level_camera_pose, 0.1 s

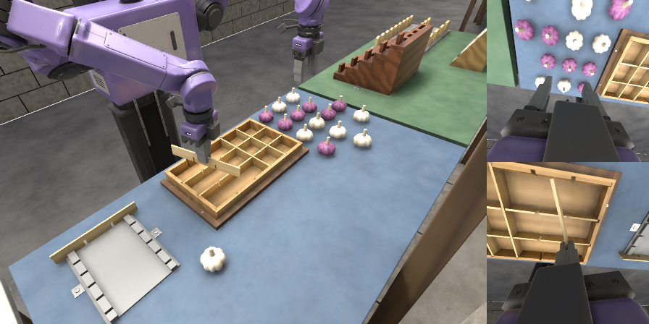R -127 477 570, -5 100 2, -44 0 -90, 3. L 178 410 883, 0 100 0, -69 0 -72, 60. Base. Camera 582, -3 66 75, 100 5 0
R468619392495600502456500410003 L545602471500600500431500428060 B500500500

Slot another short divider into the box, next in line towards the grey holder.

R477620400495600504439500420000
